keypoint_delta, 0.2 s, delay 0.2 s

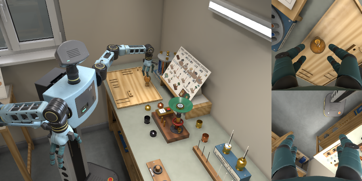R -279 751 601, 0 100 0, 37 0 93, 112, tips 19 -66 131, 19 66 131, -19 66 131, -19 -66 131. L 107 1034 1650, 0 100 0, -52 0 -85, 60, tips 19 38 131, 19 -38 131, -19 -38 131, -19 38 131. Base. Camera 1175, 0 59 80, 100 0 0

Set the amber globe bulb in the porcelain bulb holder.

R500500500500500500500500500 L497537497503501504498501496i500500500m500500500r500501500 B500500500
